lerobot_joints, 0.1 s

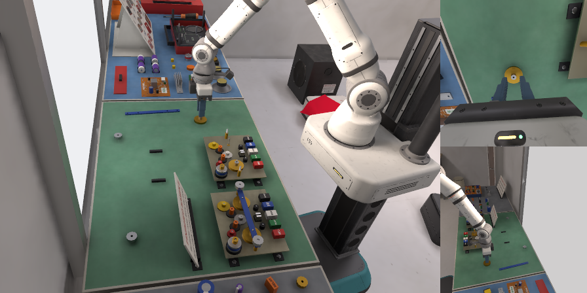R joints 36 36 110 0 34 -26, 462 -298 45, -1 0 -100, 18 98 0, 26. Torso joints 531. Base. Camera 852 659 730, -35 -69 -63, -92 37 10
{"j1.pos": 36.5, "j2.pos": 35.8, "j3.pos": 110.2, "j4.pos": -0.4, "j5.pos": 34.5, "j6.pos": -25.7, "grip.pos": 24, "t1.pos": 531.0, "forward.pos": 0.0, "left.pos": 0.0, "turn_left.pos": 0.0}

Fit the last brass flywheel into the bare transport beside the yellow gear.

{"j1.pos": 36.5, "j2.pos": 36.1, "j3.pos": 110.4, "j4.pos": 0.0, "j5.pos": 33.9, "j6.pos": -26.1, "grip.pos": 24, "t1.pos": 531.0, "forward.pos": 0.0, "left.pos": 0.0, "turn_left.pos": 0.0}
